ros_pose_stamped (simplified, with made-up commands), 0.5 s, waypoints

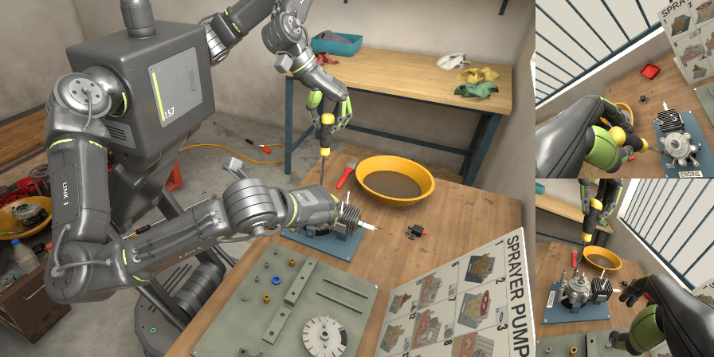R 491 -130 1007, -3 35 -94, 54 79 28, 47, tips 15 16 124, 24 78 125, 6 77 125, -10 41 66, -22 39 59. L 445 77 1102, 0 1 -100, -96 -27 0, 18, tips 9 -30 123, 23 -58 123, 5 -68 126, -13 -61 122, -28 -61 109. Base. Camera 645 -598 1476, -37 71 -60, 89 45 -2
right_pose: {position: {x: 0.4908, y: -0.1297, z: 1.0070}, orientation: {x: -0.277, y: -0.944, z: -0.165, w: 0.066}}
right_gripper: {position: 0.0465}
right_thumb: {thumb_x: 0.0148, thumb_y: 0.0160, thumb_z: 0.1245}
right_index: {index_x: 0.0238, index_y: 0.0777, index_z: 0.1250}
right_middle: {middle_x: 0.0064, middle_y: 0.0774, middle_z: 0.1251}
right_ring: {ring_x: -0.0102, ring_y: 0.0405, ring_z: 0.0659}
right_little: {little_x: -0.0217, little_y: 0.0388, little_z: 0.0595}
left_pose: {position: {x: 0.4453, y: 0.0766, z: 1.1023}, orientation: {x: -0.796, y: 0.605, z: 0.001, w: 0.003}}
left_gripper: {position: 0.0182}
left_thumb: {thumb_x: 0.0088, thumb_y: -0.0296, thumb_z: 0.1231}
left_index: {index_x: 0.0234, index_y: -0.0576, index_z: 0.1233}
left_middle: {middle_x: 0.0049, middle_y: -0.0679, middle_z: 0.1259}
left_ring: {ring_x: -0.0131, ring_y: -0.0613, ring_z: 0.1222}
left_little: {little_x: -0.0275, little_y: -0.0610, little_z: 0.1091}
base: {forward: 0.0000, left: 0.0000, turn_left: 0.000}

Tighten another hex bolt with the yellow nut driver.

right_pose: {position: {x: 0.4864, y: -0.0477, z: 1.0228}, orientation: {x: -0.267, y: -0.873, z: -0.198, w: 0.356}}
right_gripper: {position: 0.0478}
right_thumb: {thumb_x: 0.0150, thumb_y: 0.0158, thumb_z: 0.1244}
right_index: {index_x: 0.0238, index_y: 0.0787, index_z: 0.1250}
right_middle: {middle_x: 0.0064, middle_y: 0.0779, middle_z: 0.1251}
right_ring: {ring_x: -0.0102, ring_y: 0.0406, ring_z: 0.0661}
right_little: {little_x: -0.0210, little_y: 0.0388, little_z: 0.0590}
left_pose: {position: {x: 0.4454, y: 0.0771, z: 1.1027}, orientation: {x: -0.793, y: 0.610, z: 0.002, w: 0.001}}
left_gripper: {position: 0.0485}
left_thumb: {thumb_x: 0.0121, thumb_y: -0.0145, thumb_z: 0.1237}
left_index: {index_x: 0.0227, index_y: -0.0768, index_z: 0.1248}
left_middle: {middle_x: 0.0050, middle_y: -0.0809, middle_z: 0.1251}
left_ring: {ring_x: -0.0130, ring_y: -0.0771, ring_z: 0.1213}
left_little: {little_x: -0.0276, little_y: -0.0766, little_z: 0.1096}
